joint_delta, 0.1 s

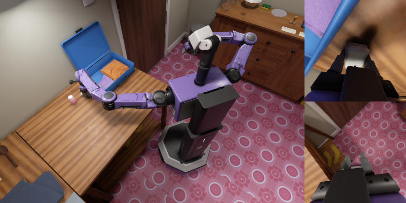R joints 120 54 79 125 -65 -91 96, 480 -138 164, 46 10 -88, 8 -99 -7, 31. L joints 116 79 54 62 -64 -89 -106, 472 703 19, 9 19 -98, -91 41 0, 58. Torso joints 605. Base. Camera -470 455 1085, 53 -16 -83, -34 -94 -3

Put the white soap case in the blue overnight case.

R500501500501500500500500 L532503509504504452517494 B500500500
